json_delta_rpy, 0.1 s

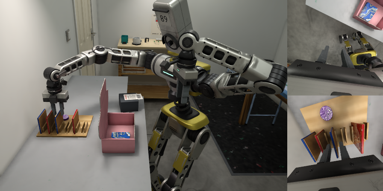R 599 -271 109, 0 0 -100, -81 58 0, 27. L 290 260 341, 0 0 -100, -42 -91 0, 40. Base. Camera 843 738 698, -55 -70 -45, -80 60 4

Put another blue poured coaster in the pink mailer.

{"right": {"position": {"x": -0.2, "y": 0.1, "z": -7.0}}}
